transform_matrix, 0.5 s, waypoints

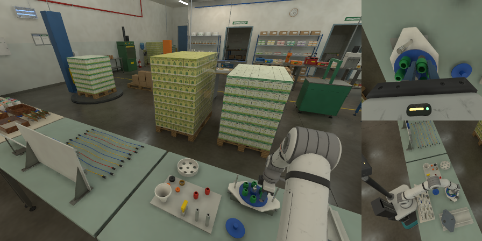R 602 -189 103, -1 0 -100, -96 29 1, 28. Base. Camera 13 164 838, 87 14 -48, 15 -99 0
matrix: -0.287 -0.958 -0.007 0.602 -0.958 0.287 0.000 -0.189 0.002 0.007 -1.000 0.103; gripper: 0.028
base: 0.000 0.000 0.000

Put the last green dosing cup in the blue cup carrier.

matrix: -0.287 -0.958 -0.007 0.602 -0.958 0.287 0.000 -0.188 0.002 0.006 -1.000 0.079; gripper: 0.000
base: 0.000 0.000 -0.001
